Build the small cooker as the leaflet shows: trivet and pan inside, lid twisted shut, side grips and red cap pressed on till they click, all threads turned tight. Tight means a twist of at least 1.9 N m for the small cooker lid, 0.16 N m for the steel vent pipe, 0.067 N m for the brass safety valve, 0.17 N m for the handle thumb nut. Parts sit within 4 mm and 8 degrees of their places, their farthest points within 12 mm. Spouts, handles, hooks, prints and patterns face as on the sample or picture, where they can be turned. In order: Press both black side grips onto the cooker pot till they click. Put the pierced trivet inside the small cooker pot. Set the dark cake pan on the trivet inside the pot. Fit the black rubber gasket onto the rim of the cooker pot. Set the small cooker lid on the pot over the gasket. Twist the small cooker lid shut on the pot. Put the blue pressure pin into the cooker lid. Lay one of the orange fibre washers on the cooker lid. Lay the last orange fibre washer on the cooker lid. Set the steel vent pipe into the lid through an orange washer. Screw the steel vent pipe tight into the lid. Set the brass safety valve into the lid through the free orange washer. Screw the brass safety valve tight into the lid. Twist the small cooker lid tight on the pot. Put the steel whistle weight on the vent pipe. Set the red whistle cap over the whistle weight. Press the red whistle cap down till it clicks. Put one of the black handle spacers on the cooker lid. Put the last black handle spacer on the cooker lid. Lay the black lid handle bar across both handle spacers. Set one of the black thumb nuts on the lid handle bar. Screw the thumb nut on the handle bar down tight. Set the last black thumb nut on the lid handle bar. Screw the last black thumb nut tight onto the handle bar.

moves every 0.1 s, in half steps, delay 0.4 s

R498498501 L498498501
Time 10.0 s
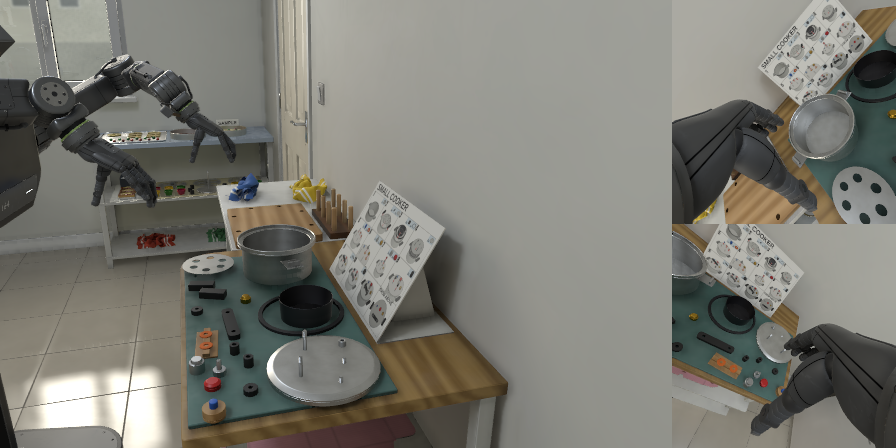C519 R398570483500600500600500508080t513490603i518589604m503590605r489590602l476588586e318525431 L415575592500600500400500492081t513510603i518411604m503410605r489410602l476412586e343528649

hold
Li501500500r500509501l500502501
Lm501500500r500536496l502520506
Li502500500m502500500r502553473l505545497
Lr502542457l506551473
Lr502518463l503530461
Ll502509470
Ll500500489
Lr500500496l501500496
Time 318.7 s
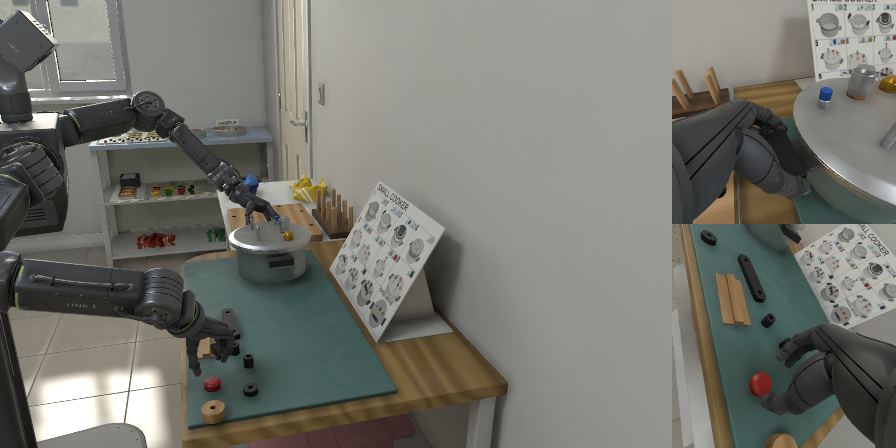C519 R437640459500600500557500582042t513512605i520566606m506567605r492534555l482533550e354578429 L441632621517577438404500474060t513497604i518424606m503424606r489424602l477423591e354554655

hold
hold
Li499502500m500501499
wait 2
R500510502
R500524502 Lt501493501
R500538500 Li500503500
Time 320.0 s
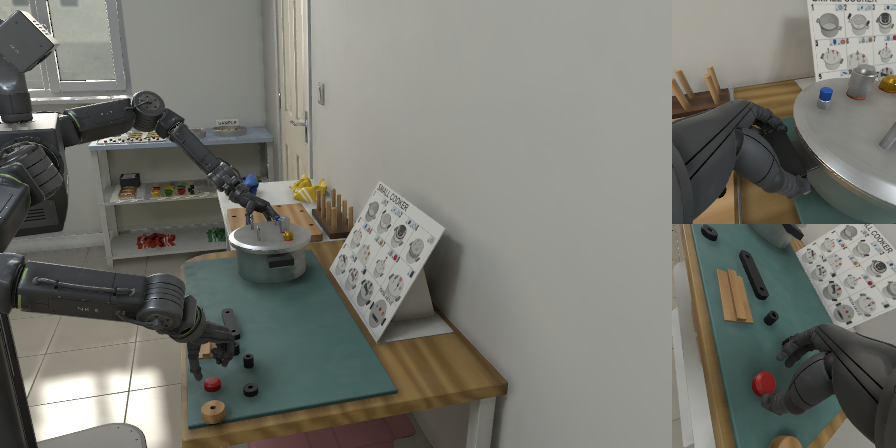C519 R437644460500600500558500582042t513512605i520566606m506567605r492534555l482533550e356578429 L441632621517577438404500474060t513497605i518424605m503424605r489424602l477423591e354553655

Lt501494500
Rt500503500i500497500m500497500
Rt500505500i500495500m500495500 Lm500502500
Rt500505500i500494500m500495500 Li500503500
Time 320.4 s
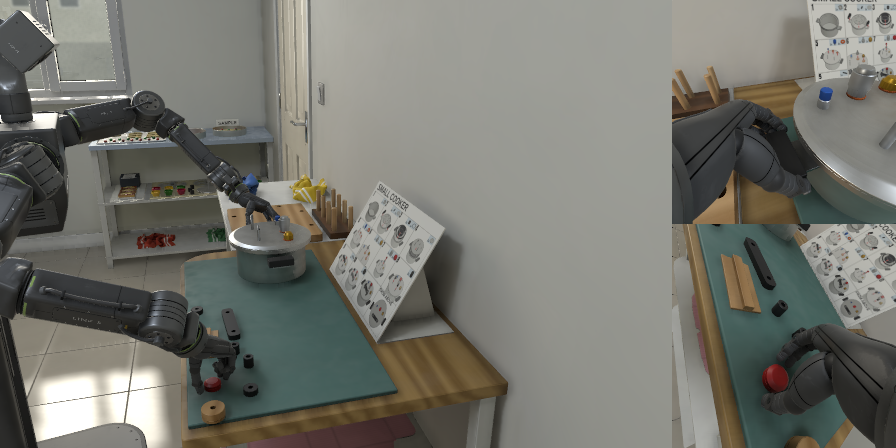C519 R437650460500600500557500582042t513512605i520566606m506567605r492534555l482533550e358578429 L441632621517577438404500474060t512497605i518424605m503424605r489424602l477423591e354553655

Rt500505500i500494500m500495500
Rt500505500i500494500m500495500
Rt500504500i500494500m500495500 Lt501494500
Rt500502500i500493500m500495500
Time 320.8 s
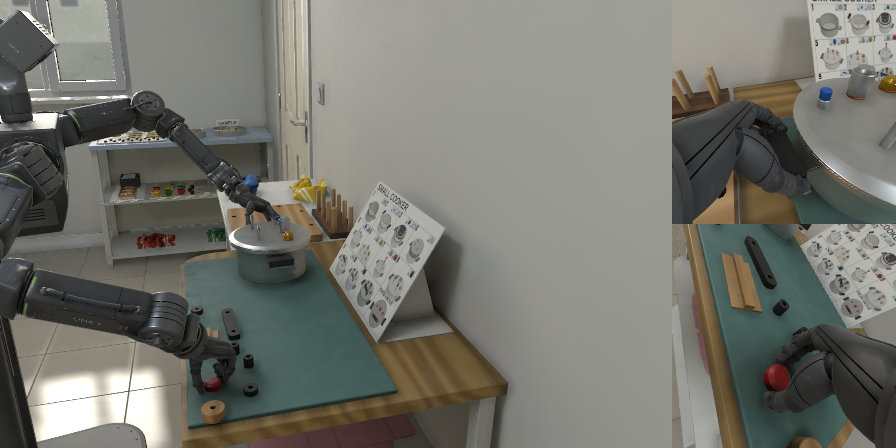C519 R437650460500600500557500582034t513515605i520562606m506562605r492534555l482533550e358578429 L441632621517577438404500474060t513497605i518424605m503424605r489424602l477423591e354553655

Rt500503499i499498499m500499499
Rt500509498i499497499m500498499r500500499l500500499
Rt501515496i499496498m500497498r500500497l501500498
Rt501514497i499494498m499496498
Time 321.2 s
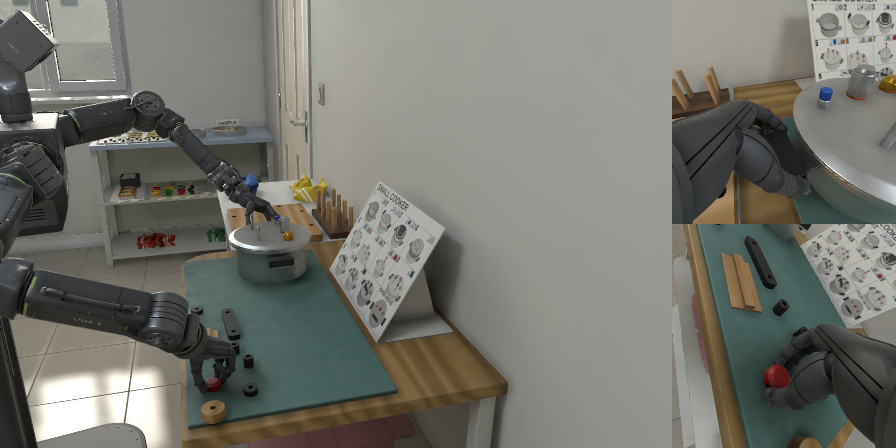C519 R437650460500600500557500582026t513518605i521556606m506557605r492534555l482533550e358578429 L441632621517577438404500474060t513497604i518424605m503424605r489424602l477423591e354553655

Ri499493498m499494498r500500498l501500498 Lm501502500
Ri499492498r500500498l500500498 Li500502500
Rr500500498l500500498
Rr500500498l500500498
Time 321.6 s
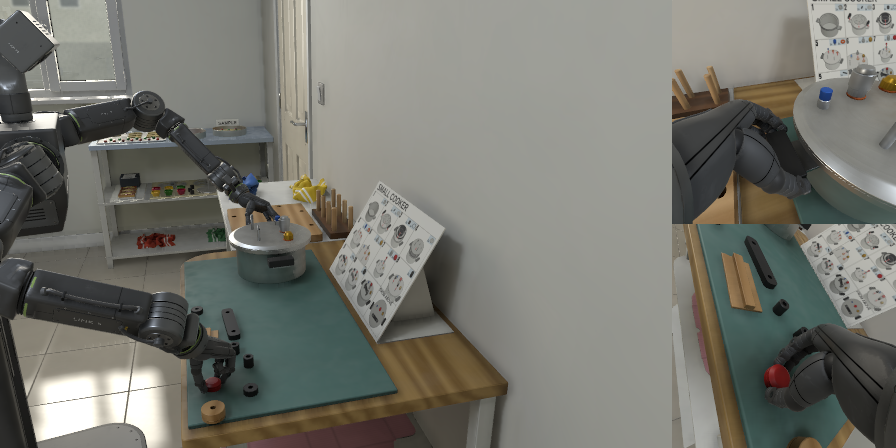C519 R437650460500600500558500582024t513520604i520557605m505558605r492534553l483533548e358578429 L441632621517577438404500474060t513497604i518424605m503424605r489424602l477423591e354554655

hold
Rr500500498l500500498 Lm500502500
R498488501
R499470506e494500499 Lm499502500
R501452523r499501498l500501499e494498499
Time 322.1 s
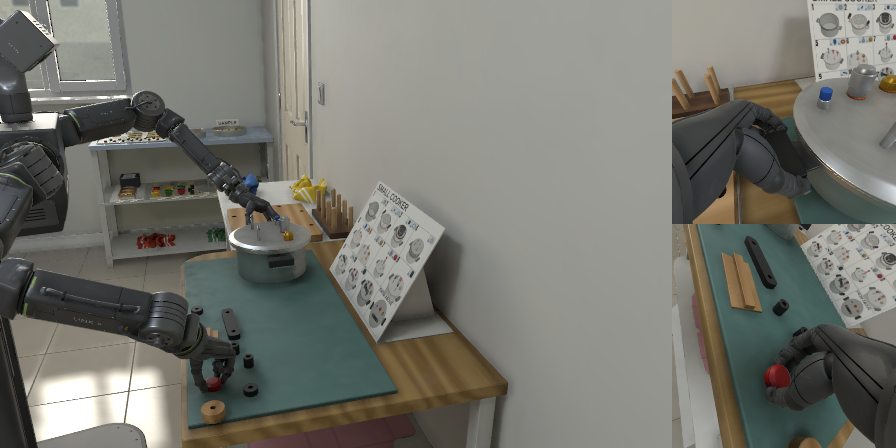C519 R437650460500600500557500582024t513520604i520556605m505557605r492534550l482533545e358578429 L441632621517577438404500474060t513497604i518424605m504424605r489424602l477423591e354554655

R507438551
R511434578
R514438600
R517444613
R517448619 Lm500501500
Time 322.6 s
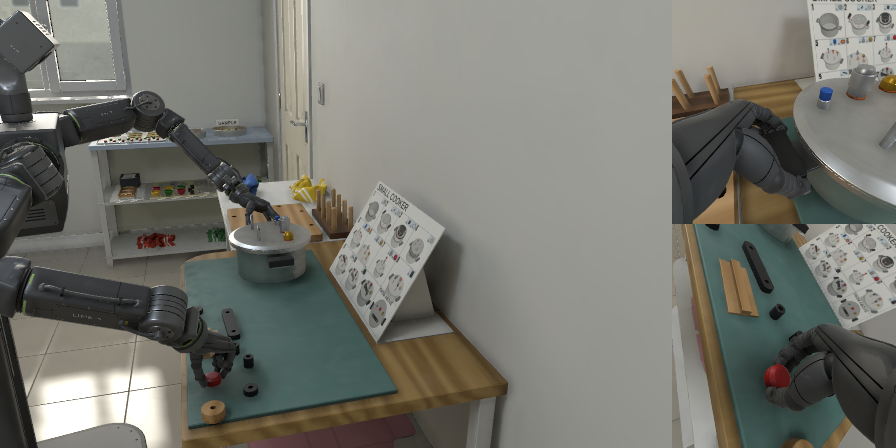C519 R437645462500600500558500582024t513520604i520556605m505557605r492534548l482534544e357578429 L441632621517577438404500474060t513497604i518424605m503424605r489424602l477423591e354553655

R517452621
R517454621
R517458623
R516460625 Lm501502500
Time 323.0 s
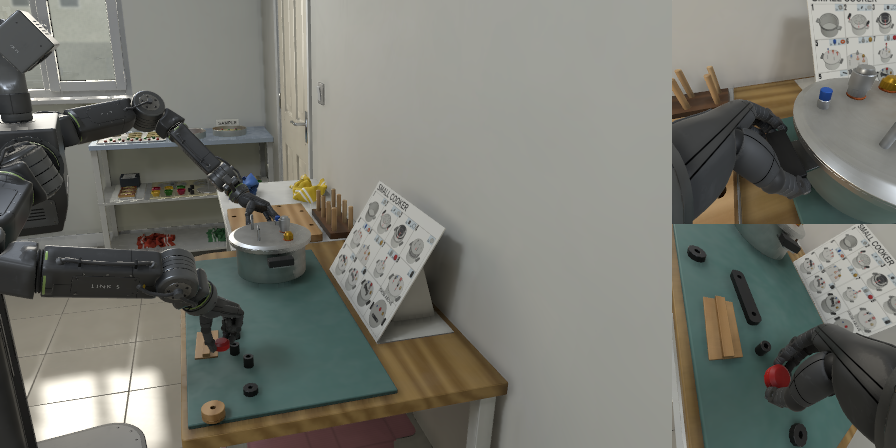C519 R441634480500600499558501582024t513520604i520556605m505557605r491535547l482534543e364573430 L441632621517577438404500474060t513497604i518424605m503424605r489424602l477423591e354554655

R518460625
R518462625
R518464625
R516466625
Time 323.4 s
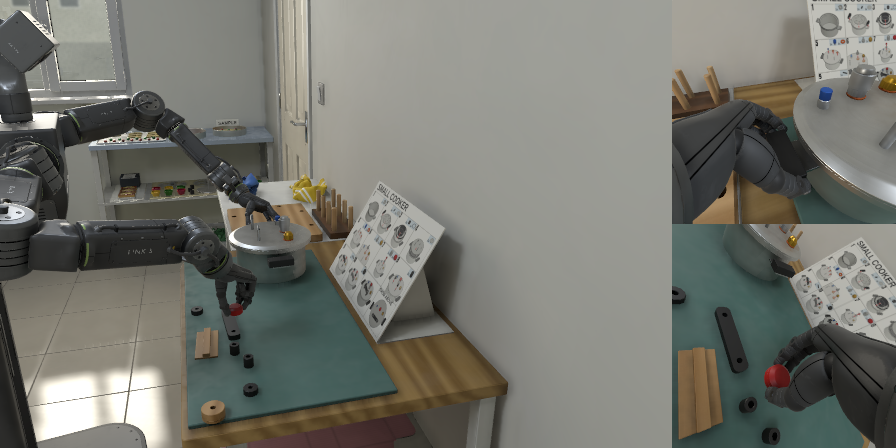C519 R443628498499600499557501582024t513520604i520556605m505557605r491535547l482534543e377568434 L441632621517577438404500474060t513497604i518424605m503424605r489424602l477423591e354554655

R518464625 Lt500494500
R516466625
R518466625e579458592 Li500503501
R518468625
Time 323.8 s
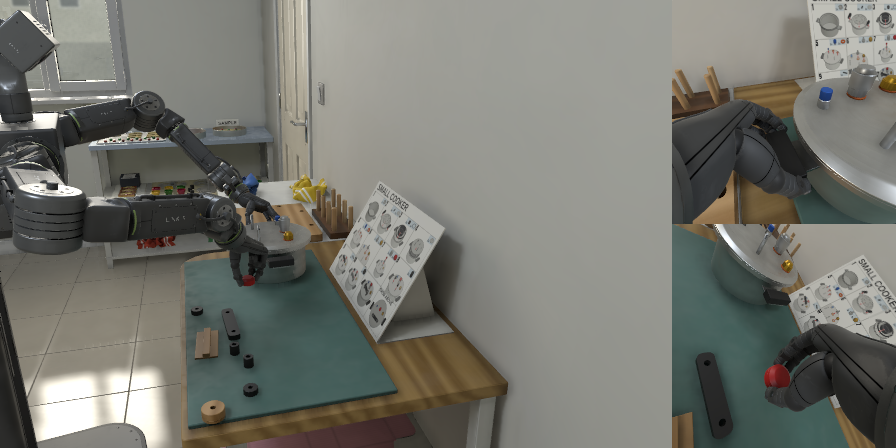C519 R447622519499600499557501582024t513520604i520556605m505557605r491535547l482534543e392561443 L441632621517577438404500474060t513497604i518424605m504424605r489424602l477423591e354554655

R518470625
R518472625 Lm499501500
R518472627
R518474627 L496500499
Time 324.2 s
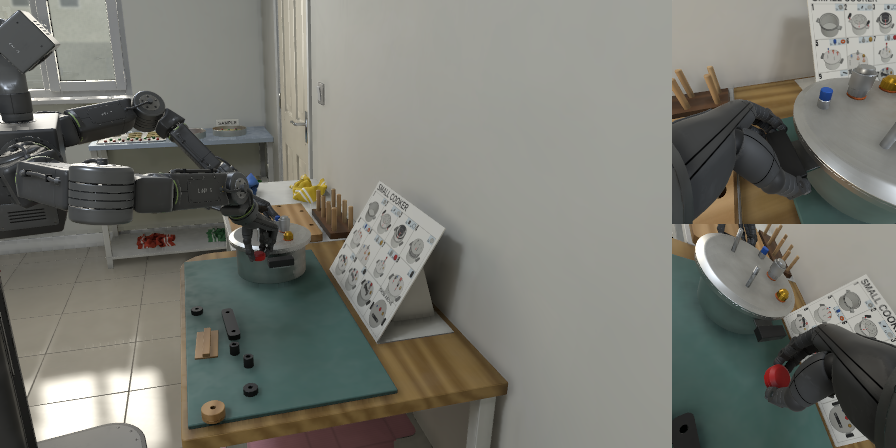C519 R451616543499600499557501582024t513520604i520556605m505557605r491535547l482534543e406555458 L441632621517577438404500474060t513497604i518424606m504424605r489424602l477423591e354554655

R518476627e538484618 Lt500493501i500502500
R518478625e531486622
R517484621e523494620
R516490615e516504617
